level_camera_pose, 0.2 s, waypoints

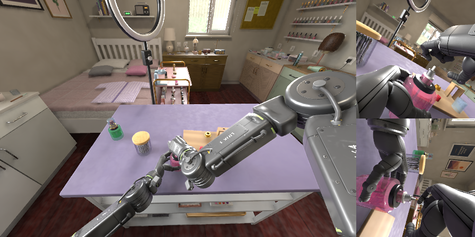R 18 406 324, 31 61 73, -89 -8 45, 26, tips 13 13 91, 13 67 92, 5 36 62, -8 34 56, -18 32 50. L 3 472 301, 91 22 34, 33 10 -94, 56, tips 13 -4 104, 17 -73 105, 3 -73 105, -11 -74 102, -23 -70 92. Base. Camera 521, 0 62 78, 100 0 0
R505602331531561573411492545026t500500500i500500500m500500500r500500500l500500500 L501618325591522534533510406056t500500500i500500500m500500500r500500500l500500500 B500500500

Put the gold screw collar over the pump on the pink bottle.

R513604339530574561417489555026m500500499 L501618325591522534533510406042t501465493i500518499m501509499r500505500l501504501
